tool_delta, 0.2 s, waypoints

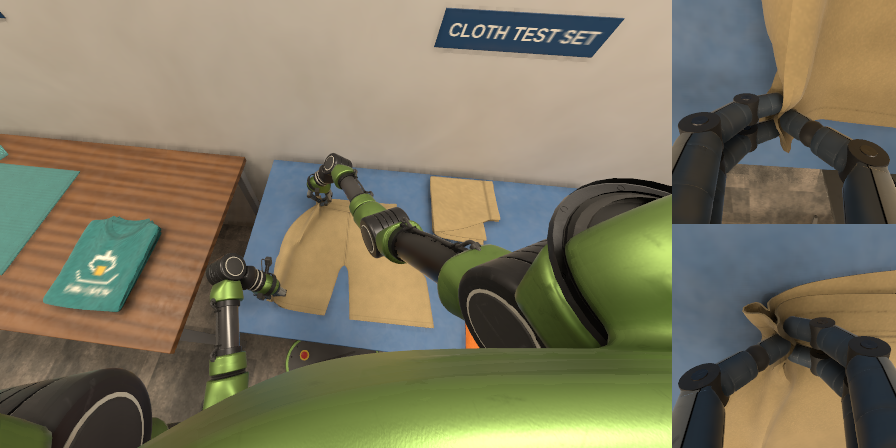R -64 881 573, 0 100 0, 99 0 -13, 0, tips 0 -4 140, 12 8 144, -12 8 144. L -208 847 189, 0 100 0, 99 0 -13, 0, tips 0 5 140, 12 -8 144, -12 -8 144. Base. Head -15 62. Camera 1714, 0 88 47, 100 0 0

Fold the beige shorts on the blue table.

R500503491500500500500t500517491i500482491m500482491 L499510474500500500500t500482490i500518491m500519491 B500500500
